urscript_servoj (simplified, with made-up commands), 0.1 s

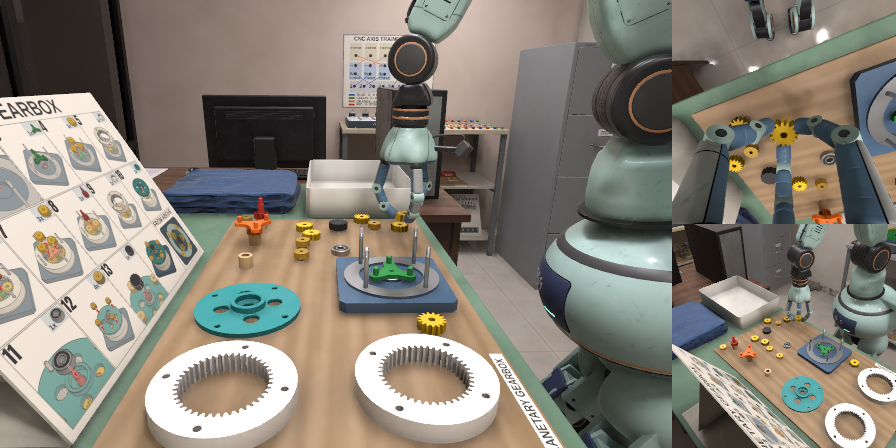R joints 5 9 137 1 26 -58, 305 -28 67, 0 0 -100, 61 79 0, 25, tips 0 -21 145, 18 10 145, -18 10 145. Torso joints 270. Base. Camera 286 726 288, 18 -93 -31, -98 -19 1
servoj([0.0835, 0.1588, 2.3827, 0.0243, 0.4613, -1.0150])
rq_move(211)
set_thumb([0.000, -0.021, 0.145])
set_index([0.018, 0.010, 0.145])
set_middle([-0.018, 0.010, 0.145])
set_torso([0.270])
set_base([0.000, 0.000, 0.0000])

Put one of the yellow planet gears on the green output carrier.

servoj([-0.0380, 0.0900, 2.3447, -0.0105, 0.5682, -0.8902])
rq_move(237)
set_thumb([0.000, -0.015, 0.143])
set_index([0.011, 0.007, 0.141])
set_middle([-0.010, 0.005, 0.142])
set_base([0.000, 0.000, -0.0001])
